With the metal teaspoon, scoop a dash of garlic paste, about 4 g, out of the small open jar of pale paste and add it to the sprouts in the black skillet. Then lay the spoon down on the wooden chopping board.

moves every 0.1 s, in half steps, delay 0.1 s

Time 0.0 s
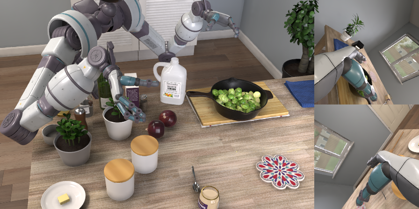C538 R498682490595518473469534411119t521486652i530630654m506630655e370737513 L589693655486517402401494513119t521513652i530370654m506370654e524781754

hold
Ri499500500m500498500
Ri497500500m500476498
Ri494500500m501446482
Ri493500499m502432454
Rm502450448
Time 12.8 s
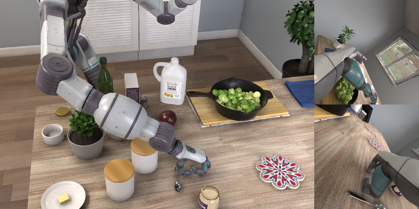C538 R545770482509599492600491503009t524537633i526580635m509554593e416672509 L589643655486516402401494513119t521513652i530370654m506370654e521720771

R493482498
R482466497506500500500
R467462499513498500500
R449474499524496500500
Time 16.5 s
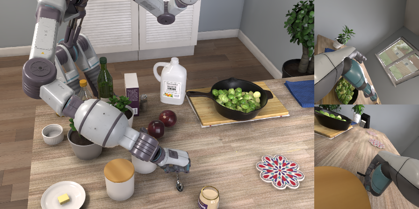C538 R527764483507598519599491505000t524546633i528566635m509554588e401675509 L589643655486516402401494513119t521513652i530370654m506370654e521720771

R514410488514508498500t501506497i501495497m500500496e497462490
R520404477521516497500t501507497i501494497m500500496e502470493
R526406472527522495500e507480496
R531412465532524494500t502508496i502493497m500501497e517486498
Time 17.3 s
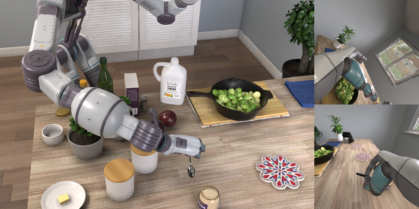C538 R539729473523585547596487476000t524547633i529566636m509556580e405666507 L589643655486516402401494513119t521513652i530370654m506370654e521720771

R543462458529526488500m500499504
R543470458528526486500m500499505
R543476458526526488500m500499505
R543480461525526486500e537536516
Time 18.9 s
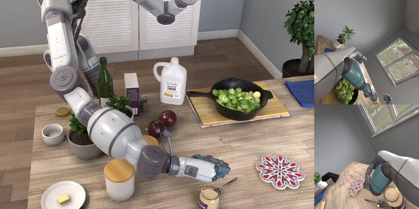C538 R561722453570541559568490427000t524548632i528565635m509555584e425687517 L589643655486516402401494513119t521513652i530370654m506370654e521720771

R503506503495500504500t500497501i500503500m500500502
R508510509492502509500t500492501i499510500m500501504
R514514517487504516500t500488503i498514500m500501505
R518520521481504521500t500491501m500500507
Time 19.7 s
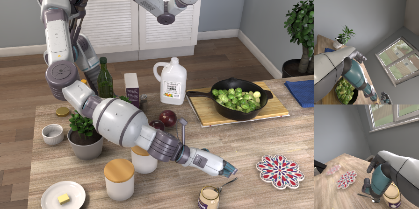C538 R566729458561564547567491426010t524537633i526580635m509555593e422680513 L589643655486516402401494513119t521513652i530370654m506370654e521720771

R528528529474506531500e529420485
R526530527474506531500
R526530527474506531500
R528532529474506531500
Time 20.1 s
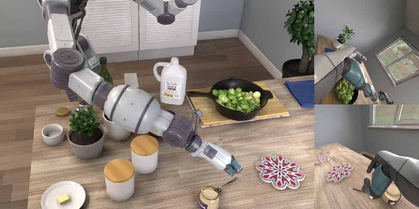C538 R572737465545584530565492425010t524537633i526580636m509555593e427666511 L589643655486516402401494513119t521513652i530370654m506370654e521720771

R527538525475506529500
R525546523475506529500
R521558519477506528500
R518566518478506527500e570508532
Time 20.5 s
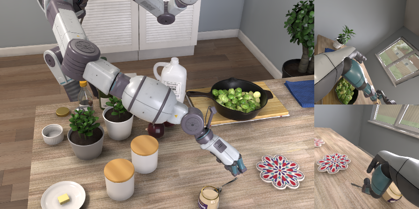C538 R577746469528595513564491423010t524537633i526580636m509555593e439658514 L589643655486516402401494513119t521513652i530370654m506370654e521720771

R514574517480506525500e570516538
R515568514480506523500
R511554509484504519500
R507538508489502512500
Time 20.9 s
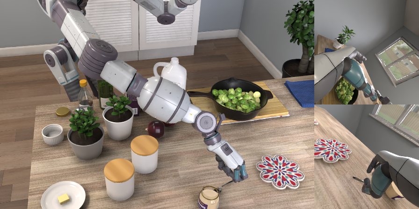C538 R579758471514599500562491422010t524537633i526580636m509555593e453661521 L589643655486516402401494513119t521513652i530370654m506370654e521720771

R503518503
hold
hold
hold
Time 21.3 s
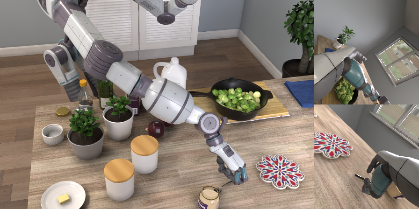C538 R580763472508600495562491422010t524537633i526580636m509555593e457664524 L589643655486516402401494513119t521513652i530370654m506370654e521720771

hold
R500502500
R500504500
hold
R500502500
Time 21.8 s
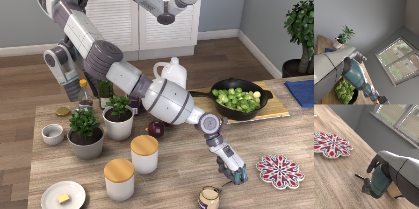C538 R580764472508600495562491422010t524537633i526580636m509555593e457664524 L589643655486516402401494513119t521513652i530370654m506370654e521720771

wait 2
R500506500
R500512500
R503520500500502500500
R503524500
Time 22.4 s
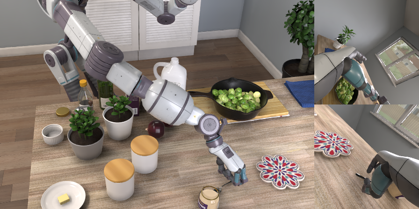C538 R580765472508600495562491422010t524537633i526580636m509555593e458665524 L589643655486516402401494513119t521513652i530370654m506370654e521720771

R501526502
R500520497
R502514499500500500500
R500512500
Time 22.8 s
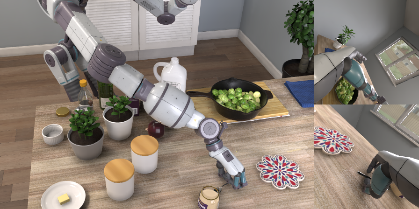C538 R580770471508600495562491422010t524537633i526580636m509555593e460669526 L589643655486516402401494513119t521513652i530370654m506370654e521720771

Rt501500500
hold
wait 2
Ri500498500
Rt500503501i501495500
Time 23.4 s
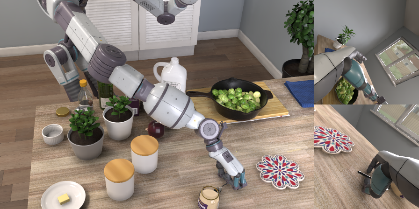C538 R580770472508600495561492422010t524537632i526580636m509555593e460670527 L589643655486516402401494513119t521513652i530370654m506370654e521720771

Ri501495500
Rt500503501i501495500
Rt500502501i500495500
Rt500502501i500495500
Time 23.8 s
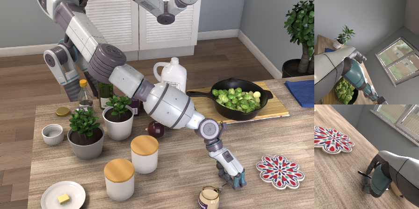C538 R580770472508600495561492422004t524540632i527574636m509555593e460670527 L589643655486516402401494513119t521513652i530370654m506370654e521720771

Rt500503501i500495500
Rt500503501i501495500
Rt500504501i501495500
hold
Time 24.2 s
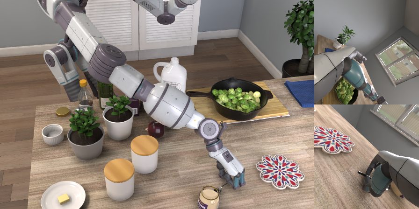C538 R580770472508600495561491422000t524543633i527568636m509555593e460670527 L589643655486516402401494513119t521513652i530370654m506370654e521720771

Rt500499500i500499500
Rt500502499i500497498m500500498
Rm500500497
R500504500t501504499i501496498m500500496
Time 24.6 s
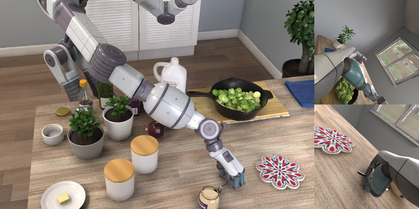C538 R580770472508600495561491422000t524543632i528566635m509555592e460670527 L589643655486516402401494513119t521513652i530370654m506370654e521720771

R500498500
R500490500e499486496
R501478502e498478491
R503458503e494470487
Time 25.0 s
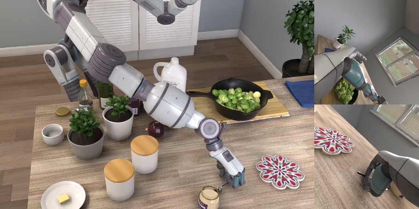C538 R580769472508600495561491422000t524544633i528565635m509555589e460668526 L589643655486516402401494513119t521513652i530370654m506370654e521720771

R504440505t500504498i500497499m500500499e487462482
R503420500503500497500t500505498m500500498e476452476
R500412500506498492500i500496499e465452469
R493404492510494484500t501506498i501495498m500500498e445452460
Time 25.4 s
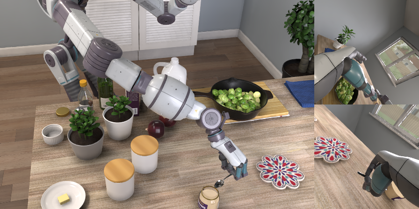C538 R581758472509600496561491422000t524545633i528565635m509555588e457661523 L589643655486516402401494513119t521513652i530370654m506370654e521720771

R485402486514492477500t501503499i501497499e428458456
R475408480521492472500m499500500e414470455
R472414477524492469500e414482461 L499500498
R468426472525492468500e416494467
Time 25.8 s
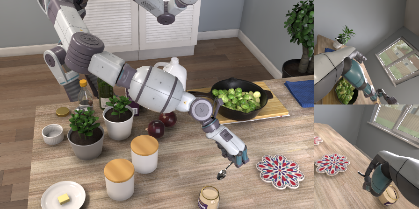C538 R578736470526596507564488424000t524545633i528565636m509555587e443652514 L589643655486516402401494513119t521513652i530370654m506370654e521720771

R465440469525492468500e421506473
R463454466525492468500
R466460466525492468500
R467470465526492469500i500497498m501500501
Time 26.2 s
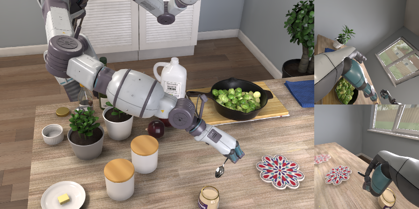C538 R572723464546586524565486425000t524545633i528565636m508555587e427652509 L589643655486516402401494513119t521513652i530370654m506370654e521720771

R468478466526494469500 L500500500
R470486468529494470500
R471492469529494470500
R472500471529494472500
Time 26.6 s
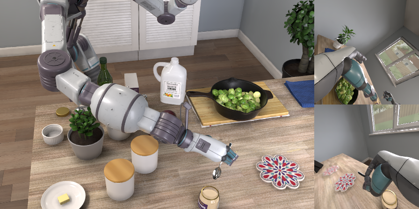C538 R566717459560568541566487426000t524545633i528565636m509555588e418666509 L589643655486516402401494513119t521513652i530370654m506370654e521720771

R475508474529496472500
R480518480526496475500
R485530486523496480500
R493530492515498487500
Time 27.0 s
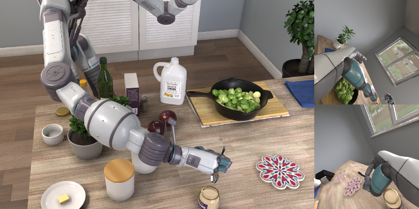C538 R562718455568550553566489426000t524545633i528565636m509555588e418681513 L589643655486516402401494513119t521513652i530370654m506370654e521720771

R497528497509500492500
R497516500505500496500
R498506501
hold
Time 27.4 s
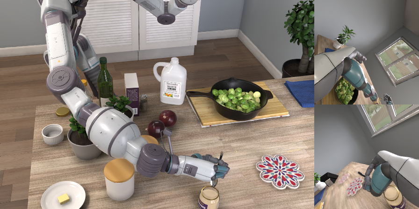C538 R561722454571541558566490426000t524545633i528565636m509555588e422687516 L589643655486516402401494513119t521513652i530370654m506370654e521720771

hold
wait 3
R500498500
hold
hold
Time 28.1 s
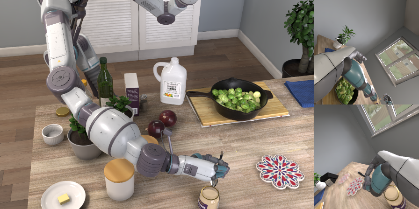C538 R561722454571541558566490426000t524545633i528565636m509555588e422687516 L589643655486516402401494513119t521513652i530370654m506370654e521720771

hold
R499500493503500500500
R500504487505502503500
R498514483508504506500
R497526484509504508500
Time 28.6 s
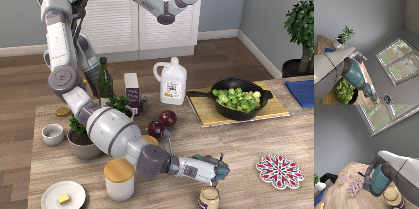C538 R561723452570541558566493425000t524545633i528565636m509555588e424687516 L589643655486516402401494513119t521513652i530370654m506370654e521720771

R498538489
R500548494
R502552499501500502500
R502546499
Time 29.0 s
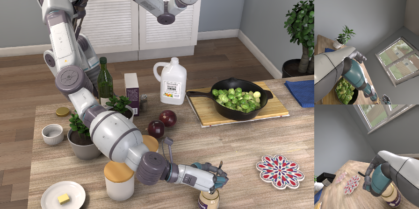C538 R560731450570540559565498424000t524545633i528565636m509555588e429688518 L589643655486516402401494513119t521513652i530370654m506370654e521720771

R502538499
R500534500498500501500
R500528500494500505500
R501522502489500509500
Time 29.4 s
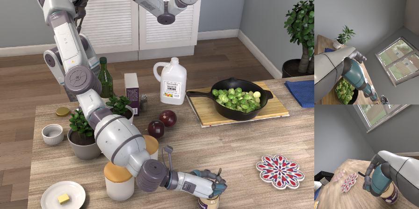C538 R561739450570541559565498424000t524545633i528565636m509555588e437690522 L589643655486516402401494513119t521513652i530370654m506370654e521720771

R501514502483500514500
R503510503479500518500
R505504506476500521500
R508500509474500522500
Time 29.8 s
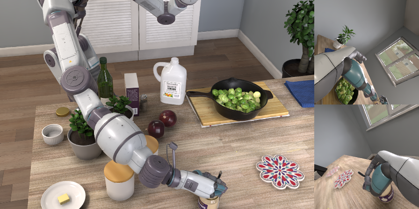C538 R561743450565553554565496424000t524545633i528565636m509555588e434689521 L589643655486516402401494513119t521513652i530370654m506370654e521720771

R512492514473500524500
R514488519473500524500
R517482523471500525500
R518482524471500525500
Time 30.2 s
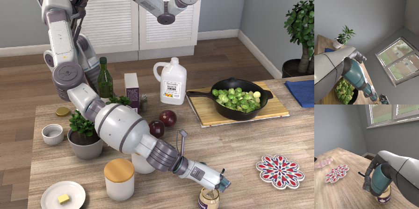C538 R563742453554574540566492426000t524545633i528565636m509555588e427683515 L589643655486516402401494513119t521513652i530370654m506370654e521720771

R518480521471500525500
R517484520470500526500
R514486517471500528500
R513486515471500528500
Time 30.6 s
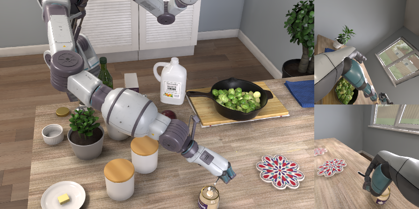C538 R566739457539589523568489427000t524545633i528565636m509555588e427669511 L589643655486516402401494513119t521513652i530370654m506370654e521720771

R510488512471500525500e528446499
R509490511473500524500 L500500500
R505492506477500520500
R505496503485500513500
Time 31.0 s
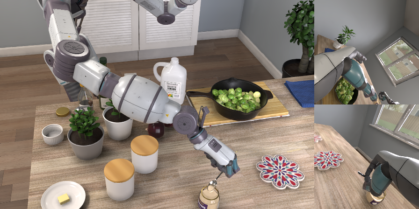C538 R568737458523597505570487430000t524545633i528565636m509555588e432658511 L589643655486516402401494513119t521513652i530370654m506370654e521720771

R504498502492500507500
R501500502498500504500
hold
hold
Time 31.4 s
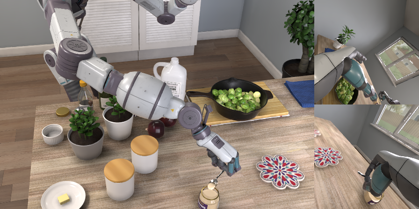C538 R568737459518598500570487430000t524545633i528565636m509555588e434656511 L589643655486516402401494513119t521513652i530370654m506370654e521720771

hold
hold
hold
R503494513500498500500
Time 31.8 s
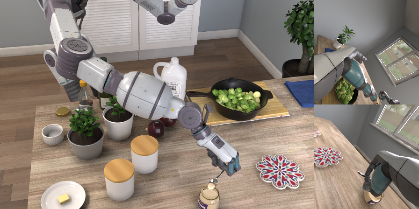C538 R568737459518598500570487430000t524545633i528565636m509555588e434656511 L589643655486516402401494513119t521513652i530370654m506370654e521720771

R507486533500494500500
R514476562500488500500
R519470584500484500500e489478494
R524472601502480499500e493478495
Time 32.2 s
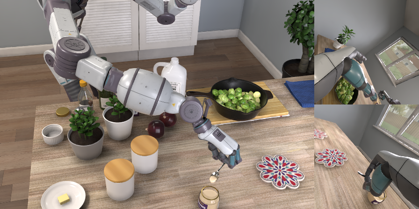C538 R570734467518598501574487434000t524545633i528565636m509555588e433655511 L589643655486516402401494513119t521513652i530370654m506370654e521720771

R526476607503478500500e499484498
R526486610506478500500e504492502
R526494610507478499500e510496502
R526496613507478499500e511498504
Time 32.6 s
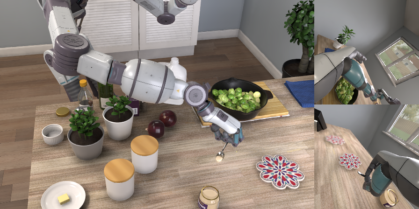C538 R575730487518598504582487445000t524545633i528565636m509555588e432651510 L589643655486516402401494513119t521513652i530370654m506370654e521720771

R526496613507478499500e515500505
R527494614509476498500e519500507
R526496613510476499500e523502509
R526498610507478499500e528504511
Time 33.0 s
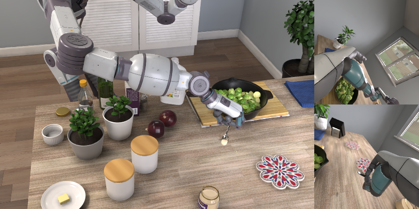C538 R581729513518598513591489460000t524545633i528565636m509555588e435651511 L589643655486516402401494513119t521513652i530370654m506370654e521720771

R527496611507478499500e532504512
R526496610507478499500e533504514
R527496611507476499500e536506517
R527496611507476499500e540506519
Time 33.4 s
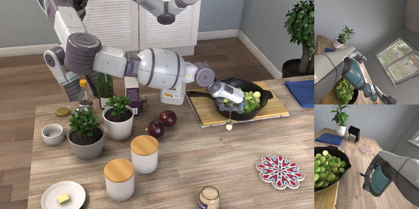C538 R586728534516597519596490472000t524545633i528565636m509555588e442652514 L589643655486516402401494513119t521513652i530370654m506370654e521720771

R526498613507478499500e541508520
R524498611507478499500e542510522
R527494611507478499500e543510526
R527496611507478499500e546514529
